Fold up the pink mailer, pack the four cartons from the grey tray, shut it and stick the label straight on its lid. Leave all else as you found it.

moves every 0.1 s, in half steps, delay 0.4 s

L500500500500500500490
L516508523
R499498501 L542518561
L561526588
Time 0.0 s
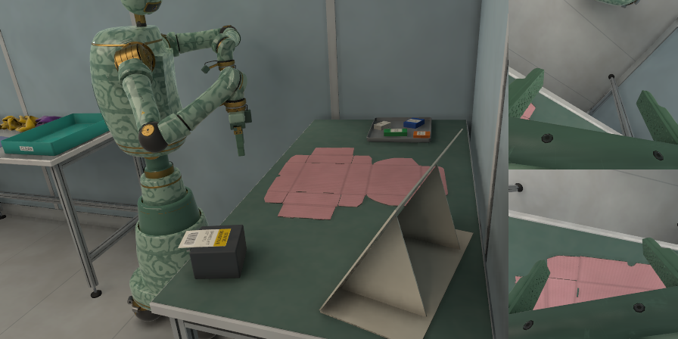C522 R476611574500600500497500600110e414586553 L465593670500600500496500600110e466536743

L566530594
L565530592e473536568
L567528591e472534561
L549520569e478522541
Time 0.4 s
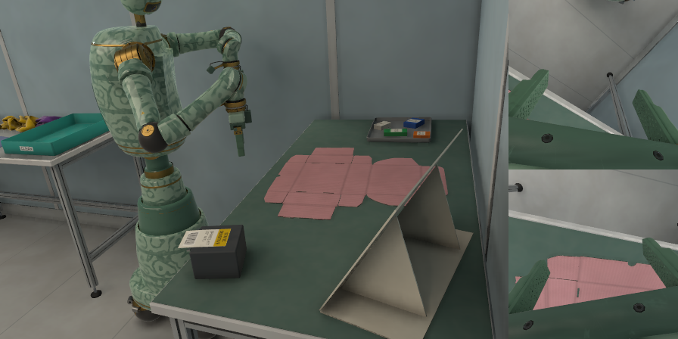C522 R476611574500600500497500600110e414586553 L472596678500600500496500600100e465538749

L521510532
hold
hold
hold
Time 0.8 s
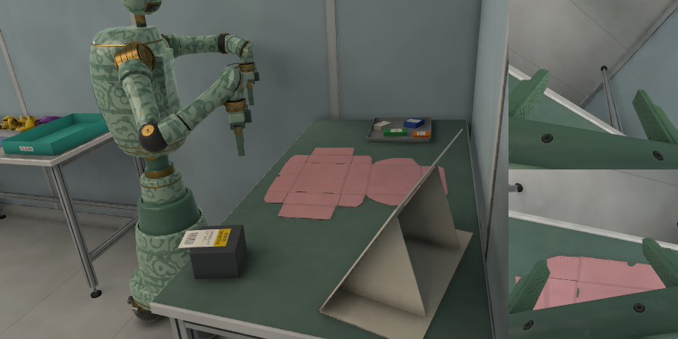C522 R476611574500600500497500600110e414586553 L486602698500600500496500600100e459545764

hold
hold
R500502500499498499500
R503504500496496498500
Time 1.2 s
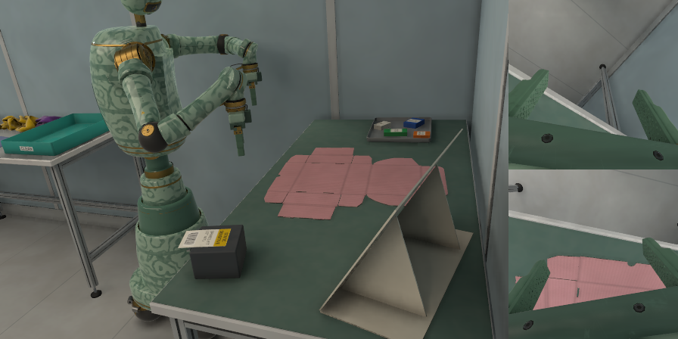C522 R476611574500600500497500600110e414586553 L487603699500600500496500600100e458546766

R507506502494494497500
R513510502490490495500
R517514504486484491500
R520516507483480491500e505508509
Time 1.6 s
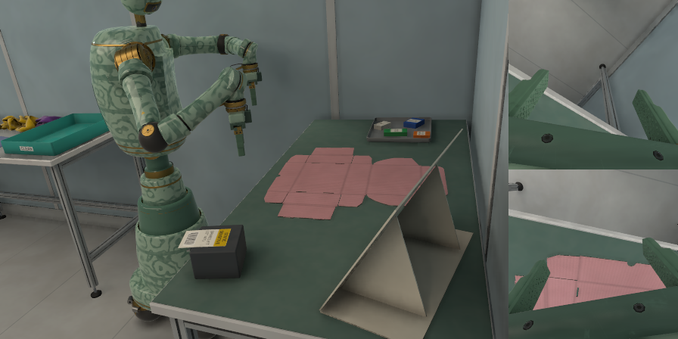C522 R476611574501600499496501600110e414586553 L487603700500600500496500600100e458546766

R525518510481478488500e505506509
R533516516478474485500e508510512
R539514522477468481500e508514517
R547510528477464478500e508514517
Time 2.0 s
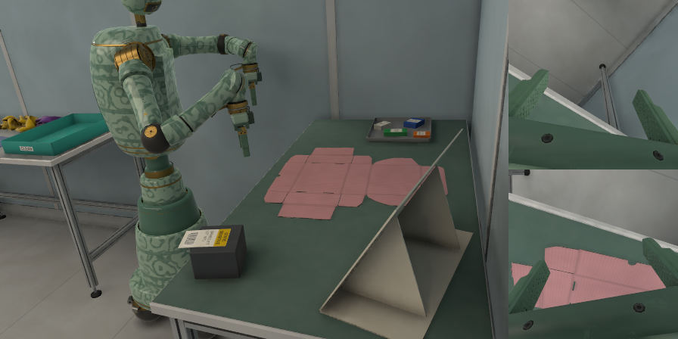C522 R479614575505599491487509599110e415588555 L487603700500600500496500600100e458546766

R552504536474462475500e509514519
R556498544473458470500e509514519
R563490551473454468500e509512516
R565480560475452463500e509508513
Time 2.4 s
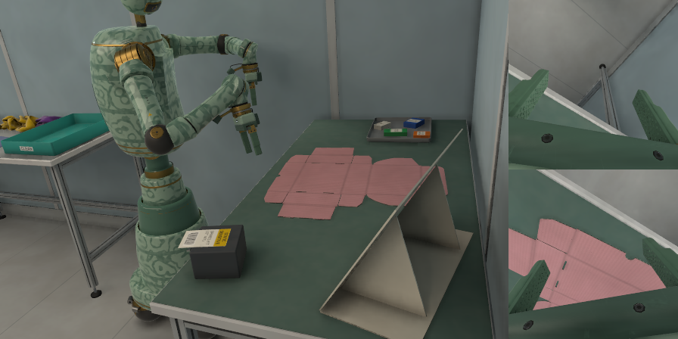C522 R487617578520595477469528591110e417590557 L487603700500600500496500600100e458546766

R565470565475452461500e509504510
R565460568475450458500e510500505
R562452571474448456500e507494499
R556446573475448455500e507490493
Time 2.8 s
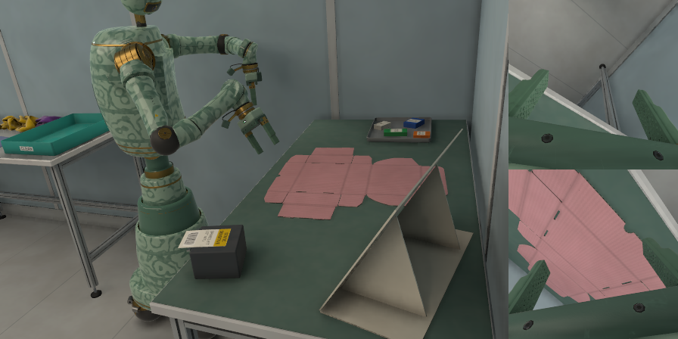C522 R500617588547583470451553569110e419592561 L487603700500600500496500600100e458546766

R547442576475446455500e508484488
R539442578477444456500e508480482
R526444582478442458500e505478479
R512450587476440459500e504474478
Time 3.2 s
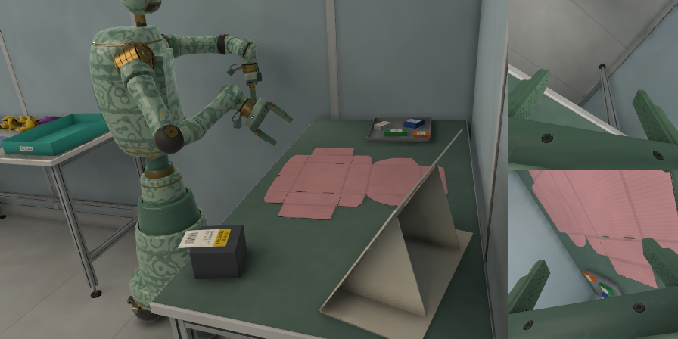C522 R514608602578558478451579537110e422592562 L487603700500600500496500600100e458546766

R494458592478438461500e504472478
R476466595478434464500e504472478
R457472599476432465500e505472476
R440474598473428465500e507472480
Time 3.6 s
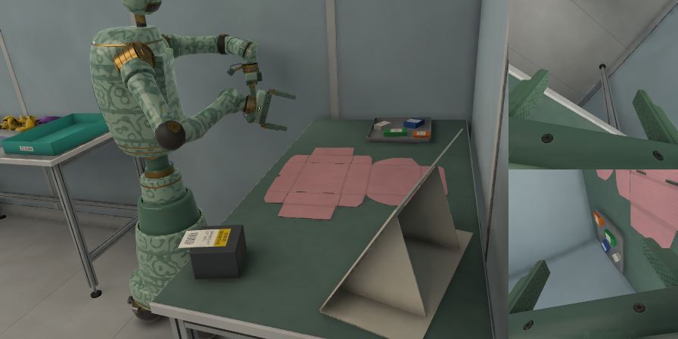C522 R522597619595529507470595504110e424588560 L487603700500600500496500600100e458546766

R425474596469426460500e508472482
R409474591468424453500e509472486
R394474583466424447500
R382478572462424440500
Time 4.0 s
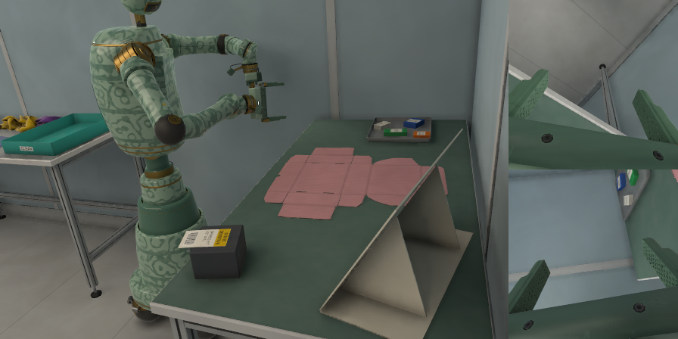C522 R516590640587510548501598479110e426583556 L487603700500600500496500600100e458546766

R375484559461422433500
R373494542461422427500e519478497
R377508523464424425500e520478498
R385522505464424425500e518480499
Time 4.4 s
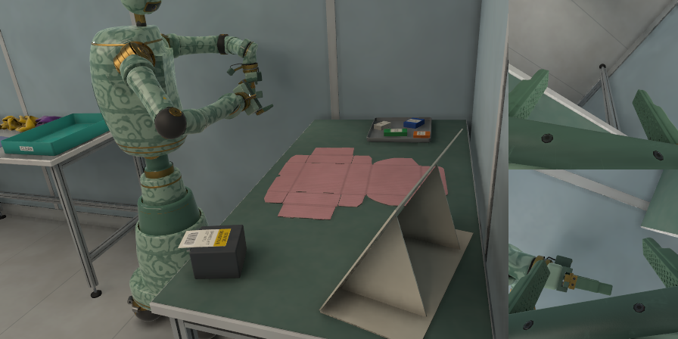C522 R496584659552503586549581468110e428577553 L487603700500600500496500600100e458546766

R399534487464426425500
R415544469465428426500
R433552453464430430500
R452556441465434435500e516480499
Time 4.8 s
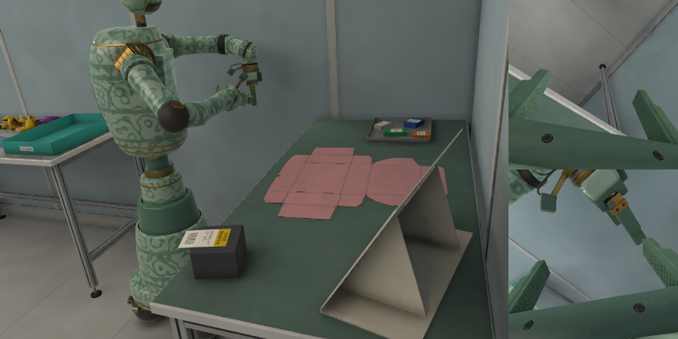C522 R470585668503516599593535491110e431573552 L487603700500600500496500600100e458546766

R469554433466438439500e513482499
R486550429464440443500e514484501
R501544424464442446500e514482503
R515536424466446450500e513482502
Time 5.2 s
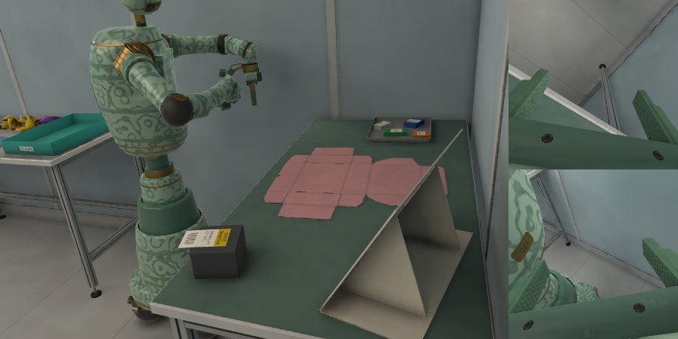C522 R453595661472549583592488538110e435568551 L487603700500600500496500600100e458546766

R525528426467452455500e513482502
R529520431468456462500e511484501
R533512435469460466500e511488503
R535506441470464467500
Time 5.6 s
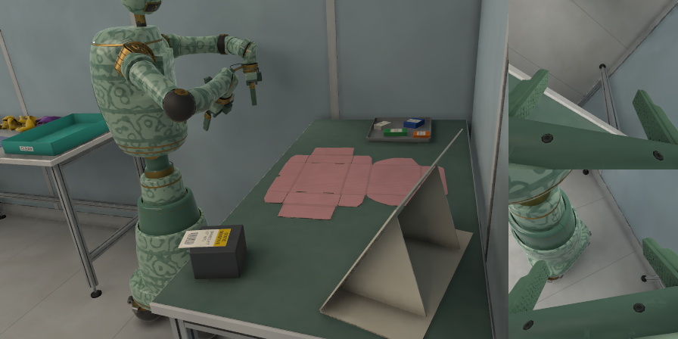C522 R451605646469579553557471577110e437564551 L487603700500600500496500600100e458546766

R534502448474468472500
R533498453477474475500
R529494460480478481500
R524492470484482485500e504498502
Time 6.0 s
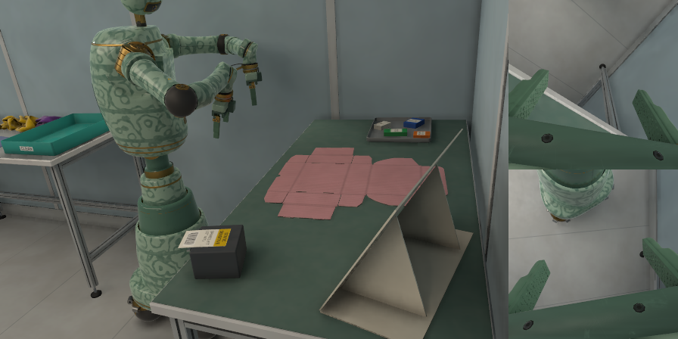C522 R457609631481595524523480595110e439561551 L487603700500600500496500600100e458546766

R519494477486486488500
R512496484491492490500
R506496492495496494500
R503498497
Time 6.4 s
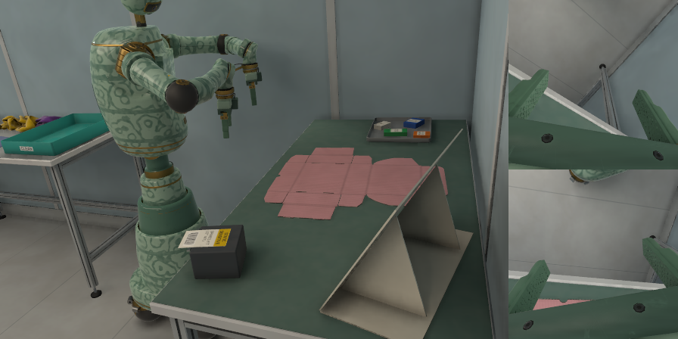C522 R463609621495600506502494600110e440558551 L487603700500600500496500600100e458546766

hold
hold
hold
R497504500e501494499 L500504500e504490499
